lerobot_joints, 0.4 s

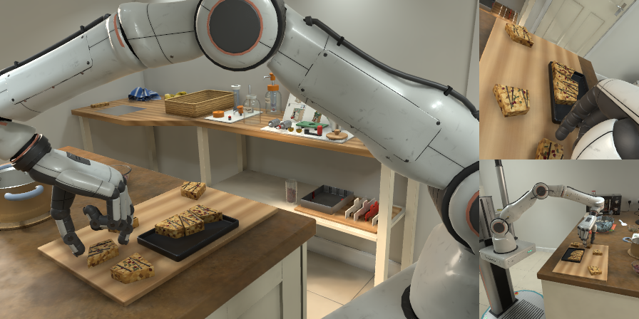R joints -42 48 63 -64 124 103, 563 328 45, 0 0 -100, -21 -98 0, 35, tips 21 27 177, 22 106 178, 9 62 105, -14 58 93, -30 56 84. Torso joints 530. Base. Camera -170 523 430, 78 -54 -32, -58 -81 -5
{"j1.pos": -42.2, "j2.pos": 48.2, "j3.pos": 62.6, "j4.pos": -64.4, "j5.pos": 124.3, "j6.pos": 103.3, "grip.pos": 26, "thumb_x.pos": 21.4, "thumb_y.pos": 27.3, "thumb_z.pos": 176.9, "index_x.pos": 21.6, "index_y.pos": 105.8, "index_z.pos": 178.2, "middle_x.pos": 9.0, "middle_y.pos": 61.5, "middle_z.pos": 105.4, "ring_x.pos": -13.8, "ring_y.pos": 57.5, "ring_z.pos": 93.4, "little_x.pos": -30.1, "little_y.pos": 55.7, "little_z.pos": 84.2, "t1.pos": 529.9, "forward.pos": 0.0, "left.pos": 0.0, "turn_left.pos": 0.0}

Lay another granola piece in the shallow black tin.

{"j1.pos": -42.3, "j2.pos": 48.6, "j3.pos": 63.0, "j4.pos": -63.5, "j5.pos": 123.0, "j6.pos": 104.3, "grip.pos": 16, "thumb_x.pos": 21.5, "thumb_y.pos": 36.0, "thumb_z.pos": 176.9, "index_x.pos": 21.8, "index_y.pos": 95.6, "index_z.pos": 178.3, "middle_x.pos": 9.0, "middle_y.pos": 61.9, "middle_z.pos": 105.3, "ring_x.pos": -13.8, "ring_y.pos": 57.5, "ring_z.pos": 93.6, "little_x.pos": -30.1, "little_y.pos": 55.8, "little_z.pos": 83.5, "t1.pos": 530.0, "forward.pos": 0.0, "left.pos": -0.2, "turn_left.pos": 0.0}
